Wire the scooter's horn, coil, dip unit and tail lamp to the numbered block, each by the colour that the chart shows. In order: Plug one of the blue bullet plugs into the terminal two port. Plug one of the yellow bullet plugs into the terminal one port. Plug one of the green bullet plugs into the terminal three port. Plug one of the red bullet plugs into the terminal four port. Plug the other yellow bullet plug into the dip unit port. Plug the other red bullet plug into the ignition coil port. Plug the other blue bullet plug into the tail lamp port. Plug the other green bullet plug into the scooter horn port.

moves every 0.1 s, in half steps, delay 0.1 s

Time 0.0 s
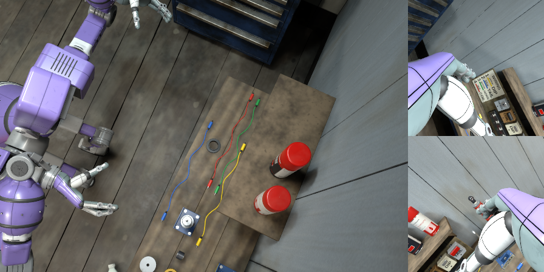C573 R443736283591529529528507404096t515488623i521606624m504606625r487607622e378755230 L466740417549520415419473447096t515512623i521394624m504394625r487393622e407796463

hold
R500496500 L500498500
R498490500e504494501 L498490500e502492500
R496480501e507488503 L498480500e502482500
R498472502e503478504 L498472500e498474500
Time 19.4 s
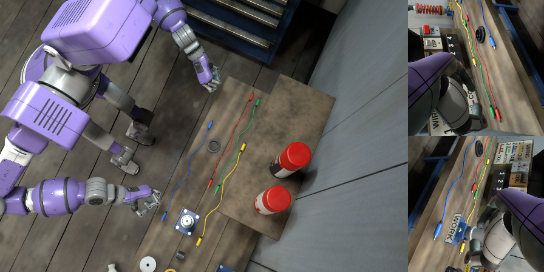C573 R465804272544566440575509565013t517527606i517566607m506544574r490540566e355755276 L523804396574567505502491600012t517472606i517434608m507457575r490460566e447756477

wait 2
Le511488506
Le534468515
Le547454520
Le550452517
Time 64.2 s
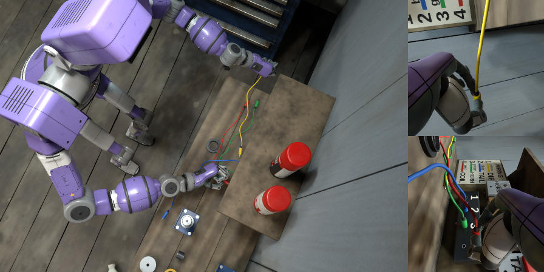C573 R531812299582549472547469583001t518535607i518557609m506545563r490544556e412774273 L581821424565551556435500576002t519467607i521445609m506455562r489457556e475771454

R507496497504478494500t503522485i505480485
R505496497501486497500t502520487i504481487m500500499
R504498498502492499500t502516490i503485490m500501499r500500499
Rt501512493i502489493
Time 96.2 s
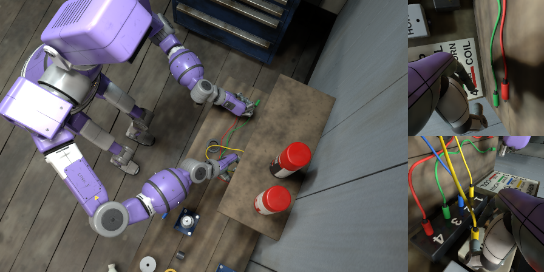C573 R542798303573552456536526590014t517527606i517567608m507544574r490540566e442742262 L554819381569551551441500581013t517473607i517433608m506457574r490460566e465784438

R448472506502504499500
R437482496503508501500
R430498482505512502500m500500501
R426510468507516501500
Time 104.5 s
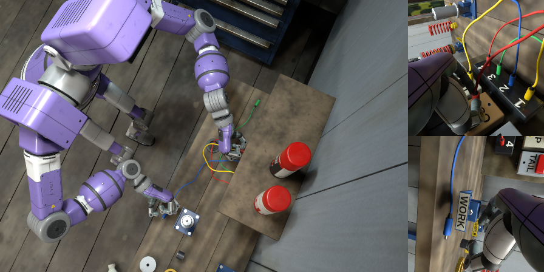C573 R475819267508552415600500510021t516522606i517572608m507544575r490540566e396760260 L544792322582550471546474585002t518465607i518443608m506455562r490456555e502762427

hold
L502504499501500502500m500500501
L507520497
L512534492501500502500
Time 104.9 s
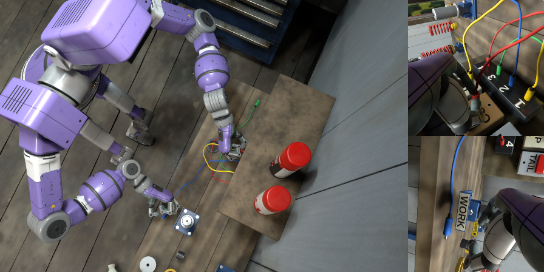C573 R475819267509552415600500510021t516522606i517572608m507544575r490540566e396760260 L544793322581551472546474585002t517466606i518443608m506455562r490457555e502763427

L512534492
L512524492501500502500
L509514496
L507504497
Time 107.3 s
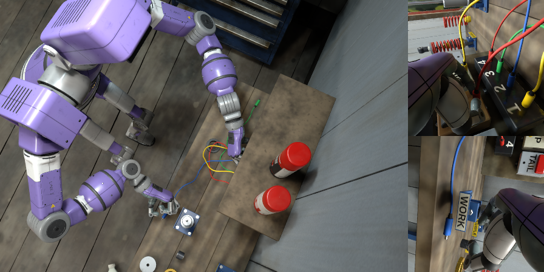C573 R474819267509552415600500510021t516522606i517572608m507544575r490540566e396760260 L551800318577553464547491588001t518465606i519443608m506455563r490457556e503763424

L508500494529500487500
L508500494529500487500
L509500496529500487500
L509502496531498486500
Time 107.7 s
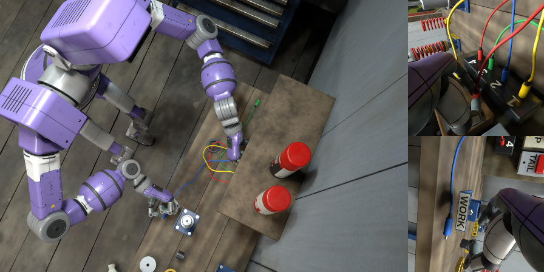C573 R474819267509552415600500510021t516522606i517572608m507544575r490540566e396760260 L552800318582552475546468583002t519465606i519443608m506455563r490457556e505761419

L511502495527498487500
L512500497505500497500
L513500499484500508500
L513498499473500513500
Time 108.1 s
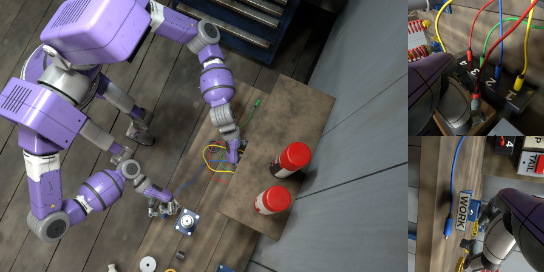C573 R474819267509552415600500510021t516522606i517572608m507544575r490540566e396760260 L552800318584550480544458579002t518465606i519443608m506455563r490457556e505761417

L514498498473500513500
L514498498481498507500
L512498497
L508500498
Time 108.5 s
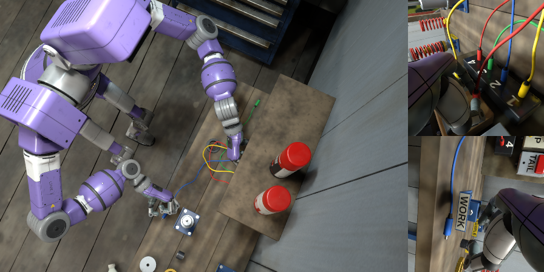C573 R474819267509552415600500510021t516522606i517572608m507544575r490540566e396760260 L552800318580553472546474585001t518465605i519443608m506455563r490457556e504762421

L503500501
L499500503500500500500
L499500503
Lt502480487i504520486
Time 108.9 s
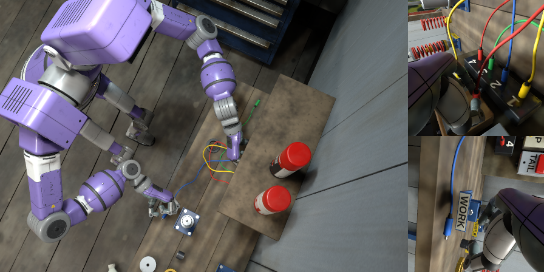C573 R475819267508552415600500510021t516522606i517572608m507544575r490540566e396760260 L551800318581552472546474585001t517465606i519443609m506455562r490457556e504762421

L499500503t501484490i503516489m500500499r500500499
Lt501488493i503513492
Lt501487492i503514491
Lt502483490i504517488
L500500500t502481488i504519486m500500501r500500501
Lt502485491i504516490
L502500499t500495497i501506497m501500500r499500500
Lt500501500i500499500m500500499r500500499
Lt500502500
Lt500502500i500498500
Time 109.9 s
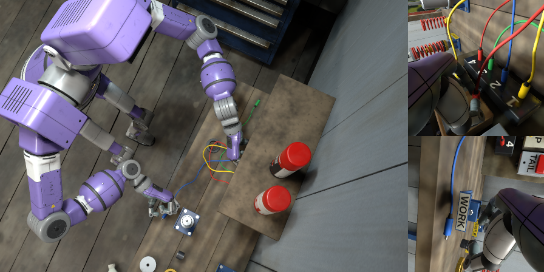C573 R475819267509552415600500510021t516522606i517572608m507544575r490540566e396760260 L551800318581552472546474585003t517466606i518442609m506455562r490457555e504762421

Lt500503500i500497500
Lt500505500i499493499m500501502r500501502
Lt500506501i499492499m500502506r500502506
Lt500504500i499495499m500502507r500503507
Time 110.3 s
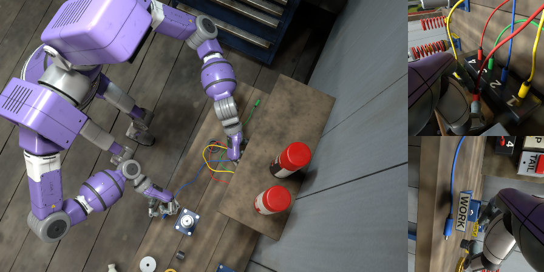C573 R475819267509552415600500510021t516522606i517572608m507544575r490540566e396760260 L552800318581552472546474585011t517471606i518435608m506456564r490458557e504762421

Lm500501507r500502507
Lm500500506r500501505
Lm500499505r500500504
hold
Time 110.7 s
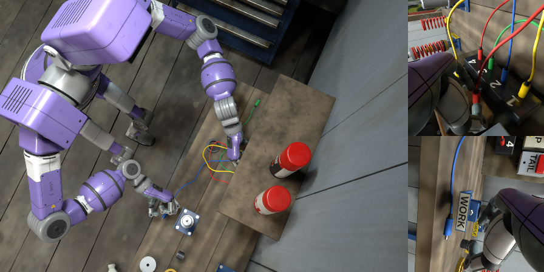C573 R475819267508552415600500510021t516522606i517572608m507544575r490540566e396760260 L552800318581552472546474585013t517473606i517433608m506457572r490460565e504762421

hold
R500522500 Lm500500501
R500546500500498500500
R500550500e509516511
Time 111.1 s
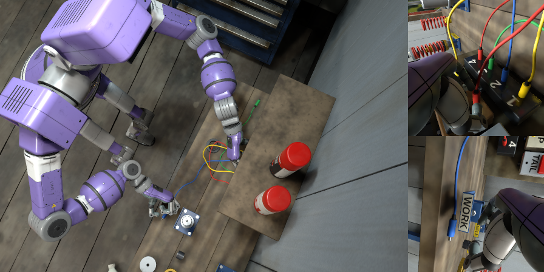C573 R475824267509552415599500510021t516522606i517572608m507544575r490540566e397762261 L552800318581552472546474585013t517473606i517433608m506457574r490460566e504762421

R501538502e510512508
R500532500
R500528500
R500518500
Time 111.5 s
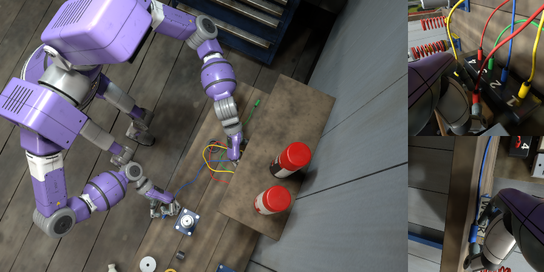C573 R475831267509552415599500511021t516522606i517572608m507544575r490540566e398765263 L552800318581552472546474585013t517473606i517433608m506457574r490460566e504762421

hold
Rt501500501
Rt501502501i500497500
Rt502504500i501495500
Rt502505500
R498504501i501495500 L500500500
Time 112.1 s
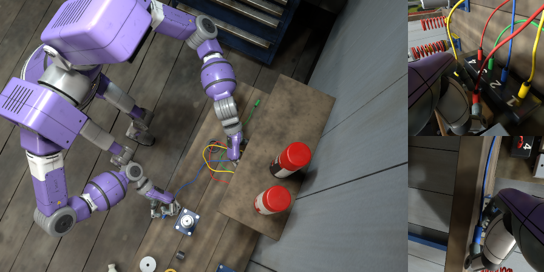C573 R475831267509552415599499511018t516524606i517570608m507544575r490540566e398765264 L552800318581552472546474585013t517473606i517433608m506457574r490460566e504762421

Ri501495500
Ri501495500
Rt502502500i501494499
Rt501503500
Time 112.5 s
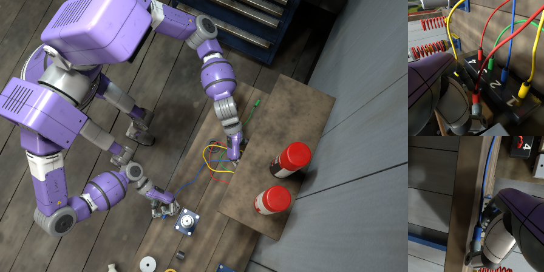C573 R475831267510552415599499511013t516527606i517567608m507544575r490540566e398765264 L552800318581552472546474585013t517473606i517433608m506457574r490460566e504762421

Rt501503500i501494499
Rt501503500i501495500
Rt501503500i501495500
Rt501503500i501495500
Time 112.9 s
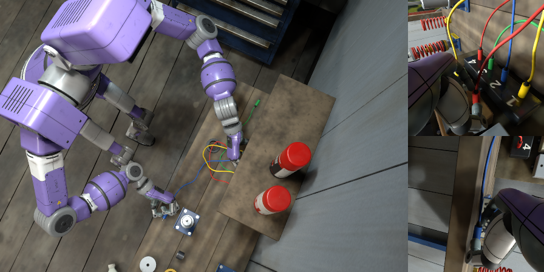C573 R475831267510552415599499511009t517530606i518563608m507544575r490540566e398765264 L552800318581552472546474585013t517473606i517433608m506457574r490460566e504762421

Rt501503500i501494499
Rt501503500
Rt501504500i501494499
Rt502507497i502492496m500500498r500500499
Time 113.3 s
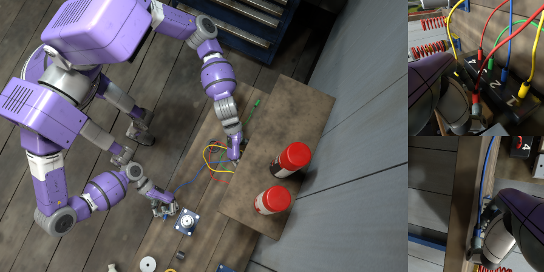C573 R475831267510552415599499511005t517532606i518560608m507544575r490540566e398765264 L552800318581552472546474585013t517473606i517433608m506457574r490460566e504762421

Rt502515491i503485490m500500497r500500497
Rt503520486i504480485m500500497
Rt503519487i503481487m500500497r500500497
Rt503521487i503480487m500500497r500500497
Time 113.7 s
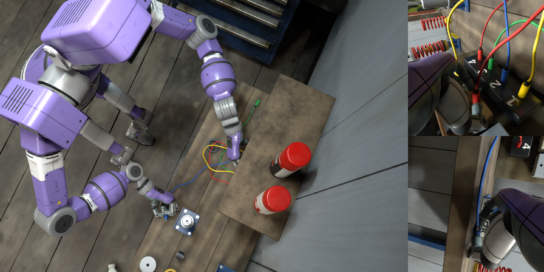C573 R475831267510552415599499511001t517535605i520558607m507544571r490540563e398765263 L552800318581552472546474585013t517473606i517433608m506457574r490460566e504762421

Rm500500497
Rm500500497r500500497
Rt504521486m500500497
Rm500500497r500501497
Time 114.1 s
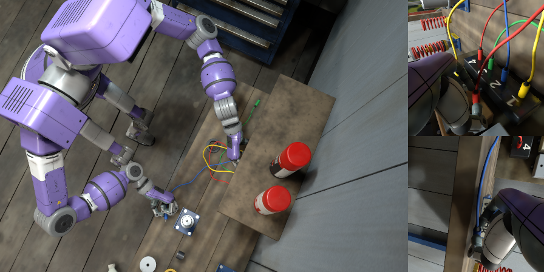C573 R475831267510552415599499511001t517535606i518558607m507544568r490541560e398765264 L552800318581552472546474585013t517473606i517433608m506457574r490460566e504762421

hold
R497502499m500500497r500501498 L498498501
R500482504 L484486508
R504460509498498501500 L470474516
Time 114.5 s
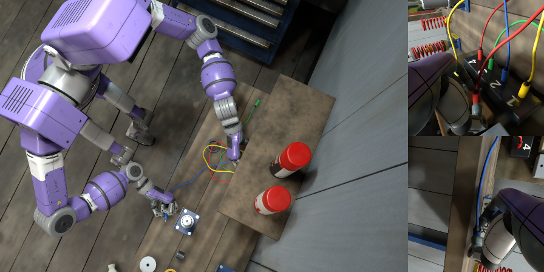C573 R475831267509552415599500511001t517535606i518558607m507544564r490542557e398764263 L551799318581552472546474585013t517473606i517433608m506457574r490460566e504762422

R517446514496490502500t503520486i504481488m500501499r500501499 L469470528499492498500
R532448516497482503500t502516489i503485491m500501499 L476476538497484499500
R544456519496474506500t501511492i502489494m500501498r500501498 L494490545495474498500
R553462520494468507500t502511493i502490495m500501499r500501499e522474481 L507500549495468498500
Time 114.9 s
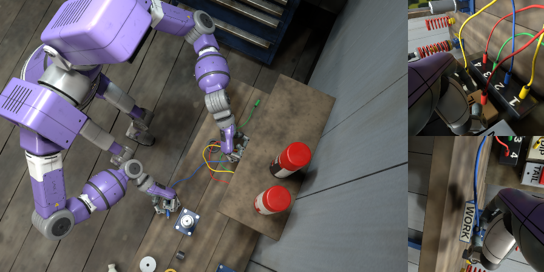C573 R480820271516551415598502520001t518535606i519557608m507545562r490543556e399761260 L545793325583551478539475589013t517473606i517433608m506457574r490460566e500765429

R558464522494464507500 L511504552495464498500
R558466522495464509500t502513492i502488493m500500501 L513504551494464496500
R556466521497464508500t502515490i502486491 L513506551494464496500
R556464521496464506500t502518489i501484490r500500501 L515508552494464496500
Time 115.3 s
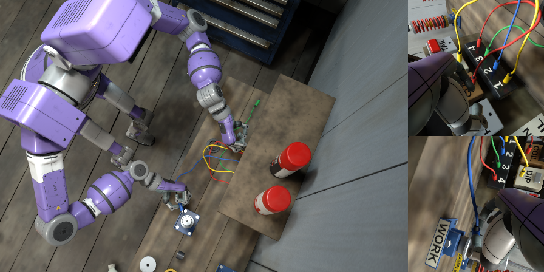C573 R494812276535549420589509545002t518535606i520557608m507545562r490543555e404755256 L548794338587549498514479597013t517473606i517433608m506457574r490460566e492771433

R558464520494464507500t503520487i503482488 L515512551494462496500
R558466520495464509500t503522485i504481487 L516516550494462496500
R558466520497464508500i504480486 L518520549494464496500e474518501
R558466520496464506500t503524484i504479486 L520526548495464498500
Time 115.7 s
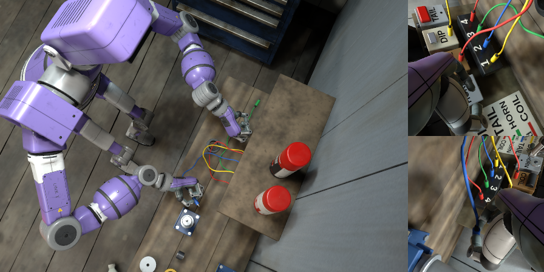C573 R507805281553549431572516567002t518535606i519557608m507545562r490543556e411749253 L552797350585548520486485598013t517473606i517433608m506457574r490460566e485776434

R557466518496464506500 L520530548495464498500
R557466518495464509500 L522532547494464496500
R554466517497466508500 L524534546494464496500
R550470517496470506500 L522536547493464499500
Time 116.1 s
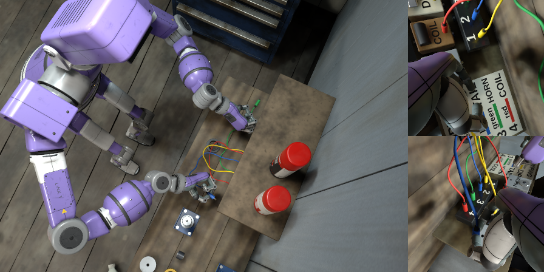C573 R520797285567549445551523583001t517535607i519557609m507545562r490543556e420740251 L556803361578548540460490591013t517473606i517433608m506457574r490460566e480780431

R538478511498478505500e542452496 L523534549494464496500
R526484508498484505500t503522485i504480486 L524534546494464496500
R514490502t503518488i503483489m500500499r500500499 L524536548495464498500
Rt502513492i502487493 L524534548495464498500
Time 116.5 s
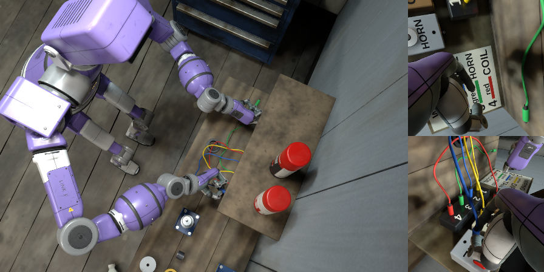C573 R528792288573551455537526589001t517535607i519557609m507545562r490543556e427732251 L561811373565549558436495577013t517473606i517433608m506457574r490460566e476783427

Rt502511493i502489494 L523530545494468496500
L520526539494472496500
Rm500500501 L516522530497478497500
L509516520497484499500
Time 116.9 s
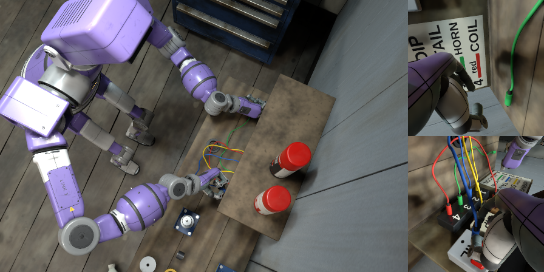C573 R528792288573551455537526589001t517535606i521557609m507545562r490543555e427732251 L565817382551551569420499560013t517473606i517433608m506457574r490460566e476785422

L505506511498490501500
hold
L500500500
hold
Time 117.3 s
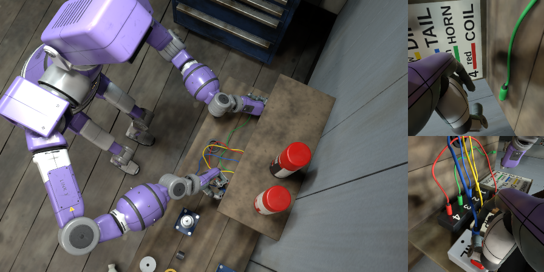C573 R528793288573551455537526589001t517535606i521557609m507545563r490543555e427732251 L566819385547552572416500555013t517473606i517433608m506457574r490460566e476785421

R500504500
R504518498
R510532498t503512493r500500501
R513532494
R513522494499498498500
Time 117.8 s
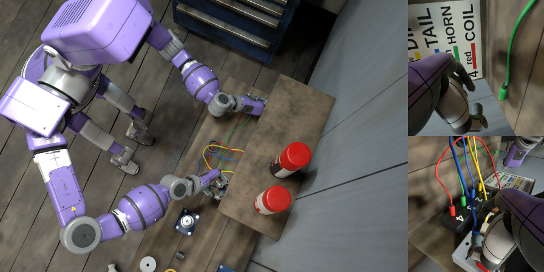C573 R529797287573551455537526589001t517535606i521557609m507545563r490543555e429735252 L566819384547552572417500555013t517473606i517433608m506457574r490460566e476785421

R509510496
R505504497
R515500493
R522500490
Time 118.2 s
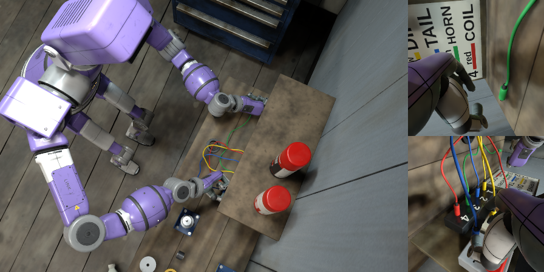C573 R531799286574550455536526589001t517535606i521557609m507545563r490543556e430736253 L566819384547552572417500555013t517473606i517433608m506457574r490460566e476785421

R517500494
hold
Rt503514492i500487492
Rt504517491i501485491
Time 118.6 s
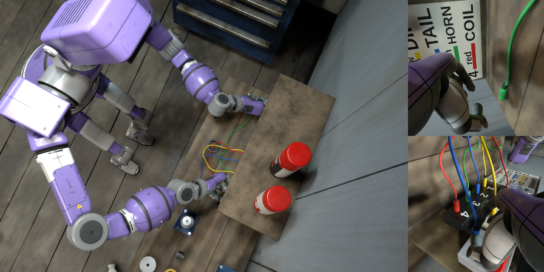C573 R534799285574550455536526589001t518535606i521557609m507545563r490543556e432735254 L566819384547552572417500555013t517473606i517433608m506457574r490460566e476785421

Rt504519489i502483489
Rt503521487i503482488
Rt503523484i505480486
R503500497t503524484
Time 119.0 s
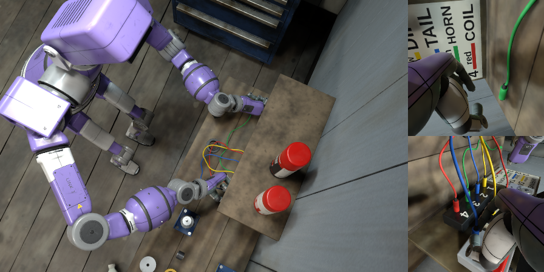C573 R534799286574550455536526590002t519535606i518557608m507545563r490543556e432735254 L566819385547552572417500555013t517473606i517433608m506457574r490460566e476785421

R505502496
R506502495
R508502494
R510500493
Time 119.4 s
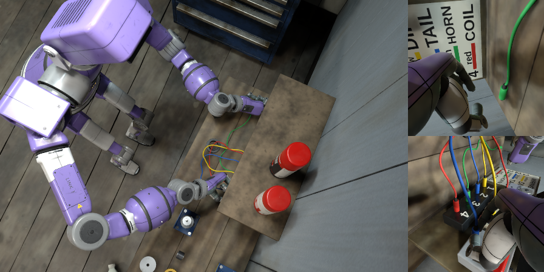C573 R534799285574550456536526590001t519535606i518557608m507545563r490543556e432735254 L566819385547552571417500555013t517473606i517433608m506457574r490460566e476785421

R510500493
R510500493502500499500
R509500491513500494500
R511500491524502489500
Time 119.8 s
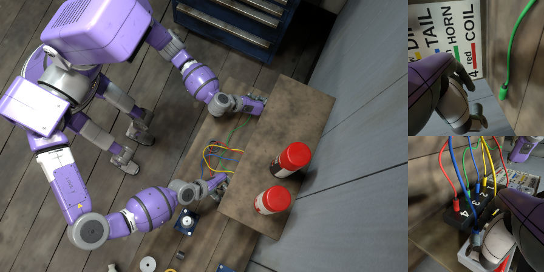C573 R534799285574551457536524590001t520535606i518557608m507545563r490543556e431736254 L566819385547552571417500555013t517473606i517433608m506457574r490460566e476785421

R509502491529502487500
R508500490525500486500
R509500491503500497500t501523485i505479484
R511500495482500508500
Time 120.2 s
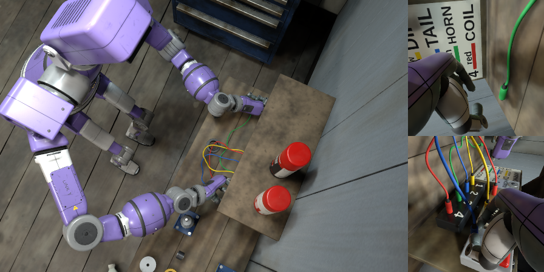C573 R535799285578552465538505593001t520535605i518557609m507545563r490543556e427741254 L566819385547552571417500555013t517473606i517433608m506457574r490460566e476785421

R513500494473500513500
R513500494471500513500
R513500494469500514500
R513500494469500514500
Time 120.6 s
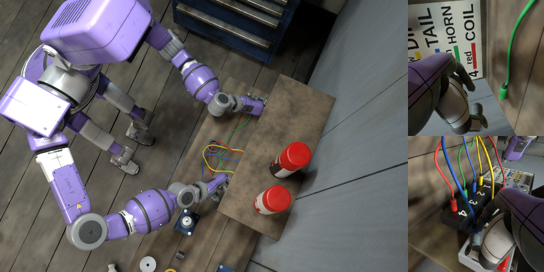C573 R535799285574551456536526590001t521535605i518557609m507545563r490543556e434733254 L566819385547552572417500555013t517473606i517433608m506457574r490460566e476785421

R515500493468502512500
R513500494472502511500
R511500495495500503500
R510498493516500492500
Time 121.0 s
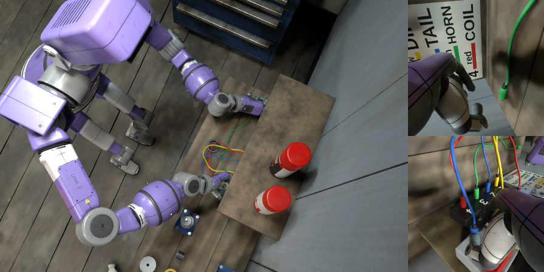C573 R536799285569548446533545583001t521535605i518557609m507545563r490543556e440730256 L566819385547552572417500555013t517473606i517433608m506457574r490460566e476785421

R509498491527500487500
R509498491526500486500
R509500491517500490500
R508500494t500522486i505478484
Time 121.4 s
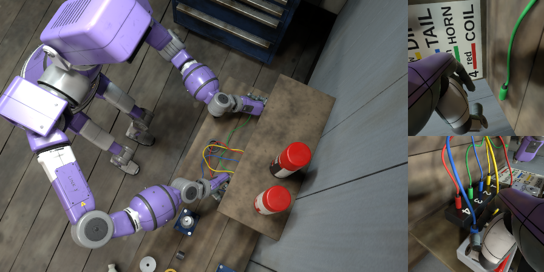C573 R536799284573551455536527589001t520535605i518557609m507545563r490543556e434734254 L566819384547552571417500555013t517473606i517433608m506457574r490460566e476785421

R505500496
R499500498
R497500499
R496502502
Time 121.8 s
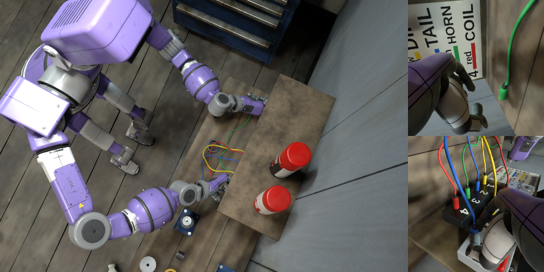C573 R535799284574551456536526590001t519536606i518557609m507545563r490543556e433735254 L566819385547552572417500555013t517473606i517433608m506457574r490460566e476785421

R496502502t500518489i504481486
Rt500514492i504484489m500500499r500501499
Rt500512493i503486490
Rt501515491i504484488r500500499
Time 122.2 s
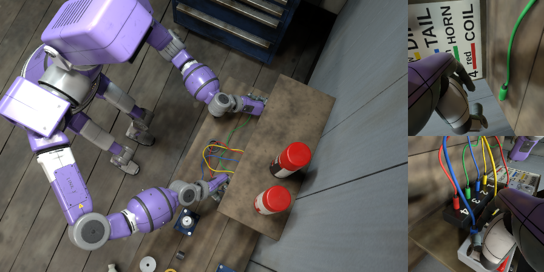C573 R535799284574550455537526589000t518536606i518557609m507545562r490544555e433735254 L566819385547552572417500555013t517473606i517433608m506457574r490460566e476785421

Rt501518489i504481486r500499500
Rt502520487i505479484m500500501
R500500500t501516490i504483488
Rt500506497i501494496m500500501
Rt500499500i500501500m500500499r500501500
Rt500498500m500500499
Rt500497500i499502500
Rt500497501i499503500
Rt500494501i499507499m500499502r500499502
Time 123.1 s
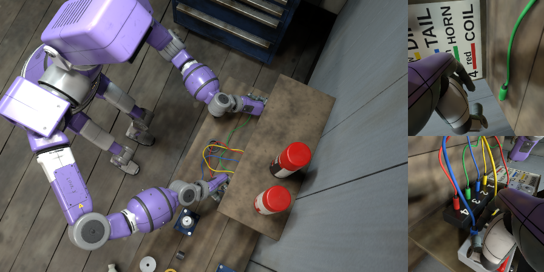C573 R535799285574551455536526590004t518533606i518559609m507545562r490544555e433735254 L566819384547552572417500555013t517473606i517433608m506457574r490460566e476785421

Rt500493501i499508499m500499506r500497506
Rt500496500m500500507r500497506
Ri500502499m500501507r500498507
Rm500500506r500499505
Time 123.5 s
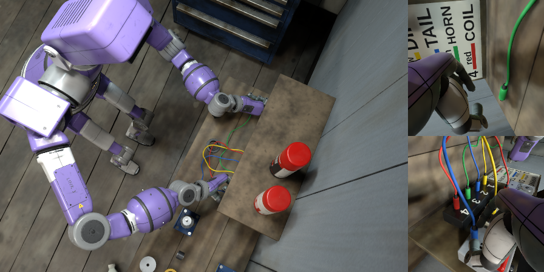C573 R535799284574550455536526590014t517527607i517567608m507544568r490541561e433735254 L566819384547552572417500555013t517473606i517433608m506457574r490460566e476785421

hold
Rm499499503r500500502
hold
hold
R484486508m500500501 L501500502500508500500
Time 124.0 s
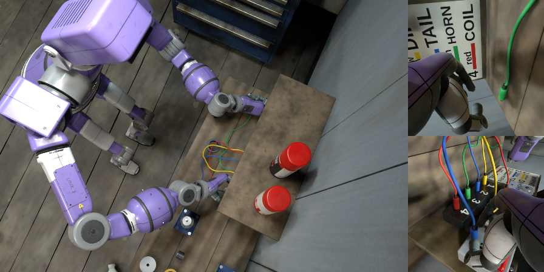C573 R535799284574550455536526590013t518527607i517567608m506544574r490540566e433735254 L566819384547552572417500555013t517473606i517433608m506457574r490460566e476785421

R465472514 L502500504500514500500
R450472512503504501500 L500500504500518500500
R441484505503508501500 L500500504500520500500
R429500495505514502500 L500500504500518500500e502488539
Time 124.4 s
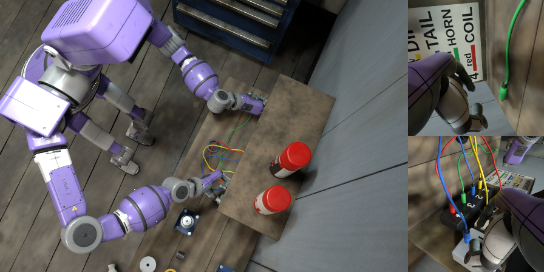C573 R527794287573551455538525589013t518527607i517567608m506544574r490540566e424734251 L566819385555552566423500564013t517473606i517433608m506457574r490460566e475784428

R425512486510518502500 L501500502500514500500
R423518481510518502500
R420520480509520500500e430506492
R420520480509520500500e431502494
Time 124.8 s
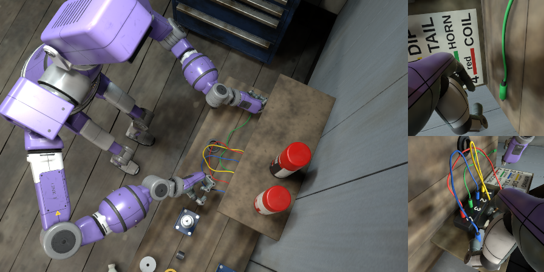C573 R510797283566555449549520585013t518527607i517567608m506544574r490540566e409736248 L567819385560551561429500570013t517473606i517433608m506457574r490460566e476782431

R420520480510520502500
R425518480510518502500
R425518480510518502500
R422520479508520503500
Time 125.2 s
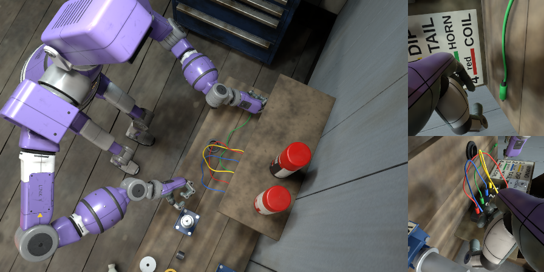C573 R492801279557560444561514578013t518527607i517567608m506544574r490540566e394735248 L567819385560551561428500570013t517473606i517433608m506457574r490460566e476782431

R423520481507520501500
R425518482509518500500
R430518482510518502500
R442514485508514503500
